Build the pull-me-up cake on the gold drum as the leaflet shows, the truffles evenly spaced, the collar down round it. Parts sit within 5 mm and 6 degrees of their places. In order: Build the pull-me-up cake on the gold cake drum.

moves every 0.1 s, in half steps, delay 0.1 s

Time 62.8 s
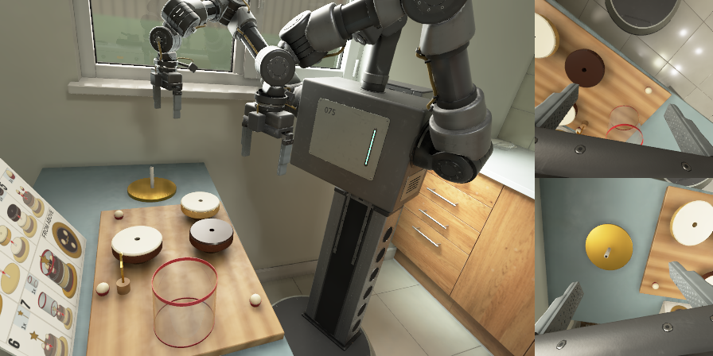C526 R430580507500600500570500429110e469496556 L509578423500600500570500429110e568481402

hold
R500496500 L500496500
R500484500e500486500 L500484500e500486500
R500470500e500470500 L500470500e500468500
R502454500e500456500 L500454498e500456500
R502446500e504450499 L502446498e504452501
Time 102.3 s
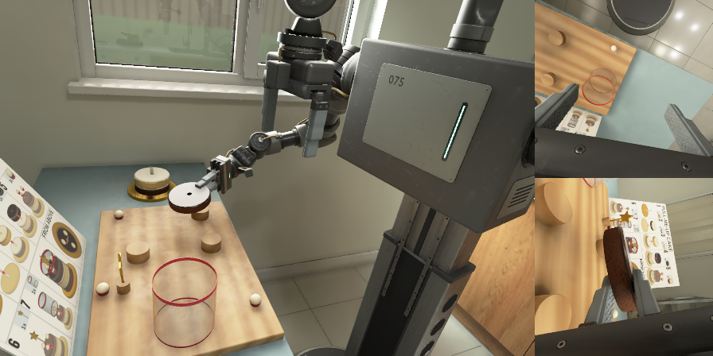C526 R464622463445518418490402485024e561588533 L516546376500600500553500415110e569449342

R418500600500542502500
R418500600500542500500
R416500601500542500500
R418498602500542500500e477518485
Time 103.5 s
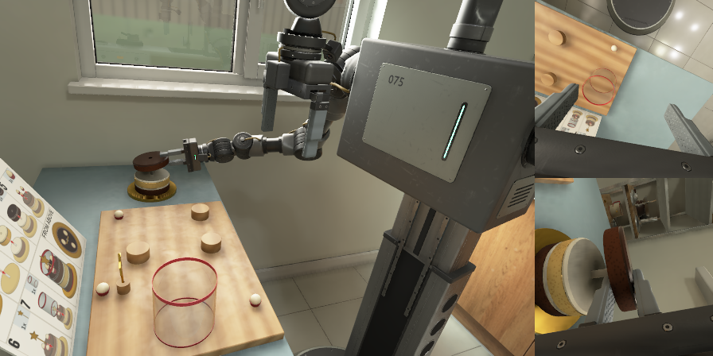C526 R422624515405517475483402496024e550597524 L516546376500600500553500415110e569449342

hold
R502508500
R502520500500502502500
R502526498
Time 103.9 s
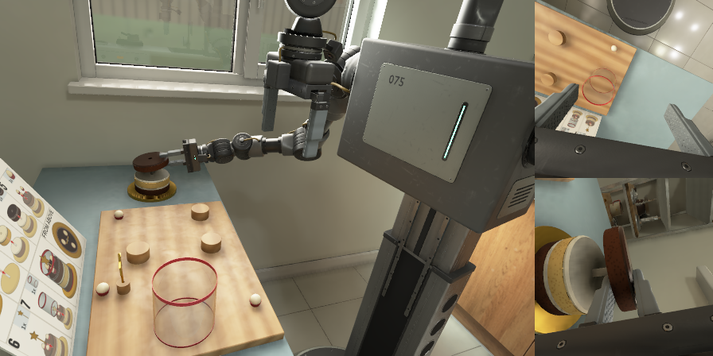C526 R422626515405518475483402496024e550597524 L516546375500600500553500415110e569449342

R502524498500500502500
hold
R502504500
hold
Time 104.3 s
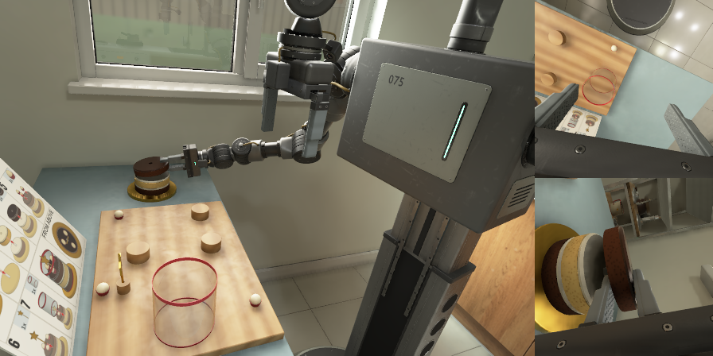C526 R423630515405517475484401496024e549599522 L516546376500600500553500415110e569449342

hold
R500498498500500500509
hold
hold
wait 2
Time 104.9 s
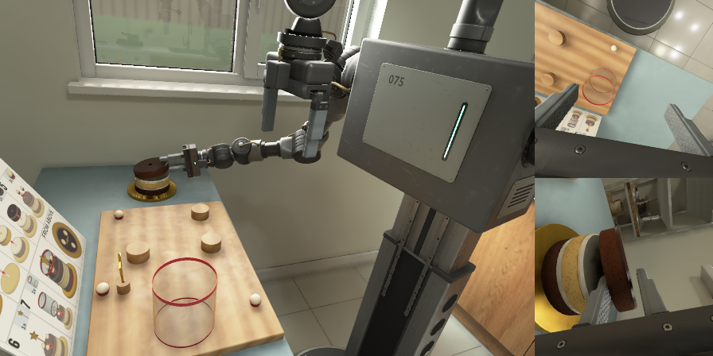C526 R423630515405517475484401496033e549599522 L516546376500600500553500415110e569449342

R508502502
R519504506
R529506508
R533506509
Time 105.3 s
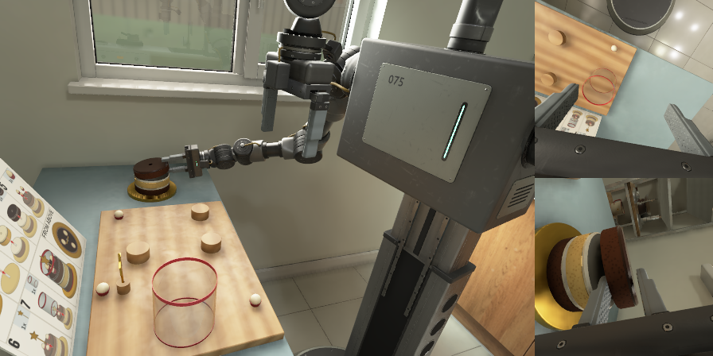C526 R426631516405517475484401496033e552599522 L516546375500600500553500415110e569449342

R537504508
R539502510
R531500508
hold
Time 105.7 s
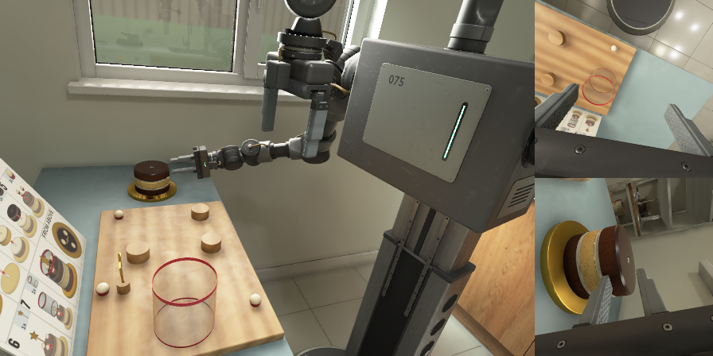C526 R432631517405517475484401496033e557599522 L516546375500600500553500415110e569449342

R504500499
hold
hold
hold
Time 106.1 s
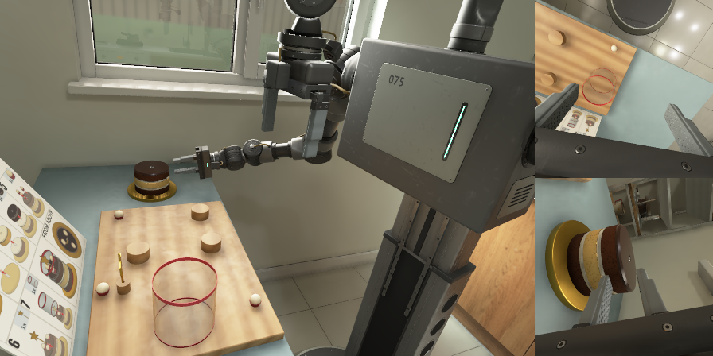C526 R433631517405517475484401496033e559598522 L516546375500600500553500415110e569449342

hold
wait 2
R500474498
R499448496502500500500
R494434480515498497500
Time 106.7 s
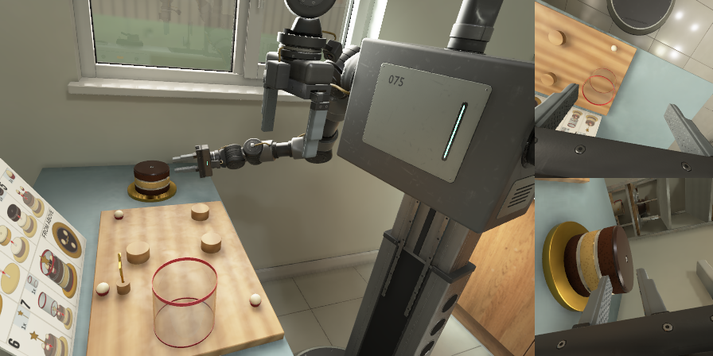C526 R433628517405517475484401496033e559598523 L516546376500600500553500415110e569449342

R488438461532496494500e498470532
R481458441547494491500e481470533
R476478426557490489500e466476526
R475494421562488488500e449480518
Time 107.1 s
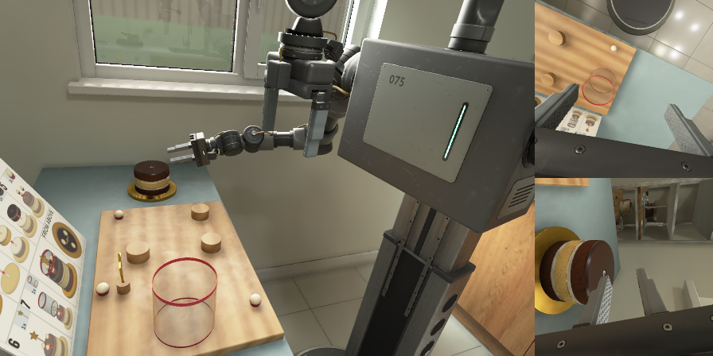C526 R430618509406527478480406472033e559593528 L517546376500600500553500415110e569449342

R476498419562484486500e437478518
R478502420560482484500
R478502420559478483500
R478506420557476483500
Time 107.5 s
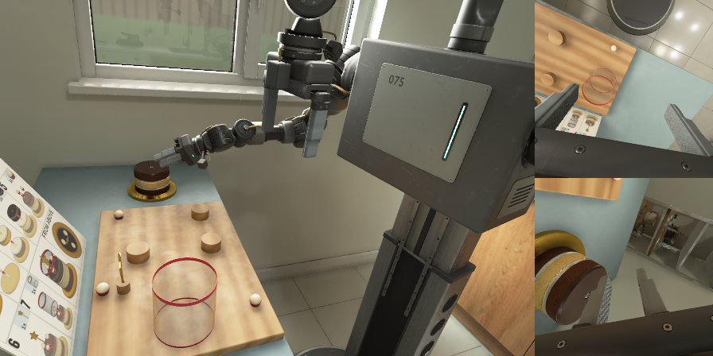C526 R425618492412544483477429434033e547589532 L516546376500600500553500415110e569449342

R476510419557472481500
R476512418555470481500
R478518420553468480500
R480528420551466480500
